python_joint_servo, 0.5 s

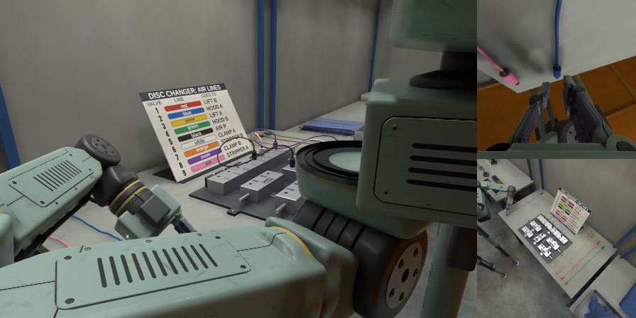R joints -61 100 87 124 34 103 -47, 441 -33 49, -74 -10 -66, -18 -92 34, 24. Torso joints 604. Base. Camera 219 313 362, 40 -87 -31, -91 -41 -2
arm.servo_j([-1.071, 1.752, 1.525, 2.162, 0.591, 1.789, -0.816])
arm.gripper.move(0.024)
torso.move(0.604)
base.move(0.000, 0.000, 0.000)

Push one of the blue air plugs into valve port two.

arm.servo_j([-1.042, 1.717, 1.583, 2.174, 0.651, 1.737, -0.822])
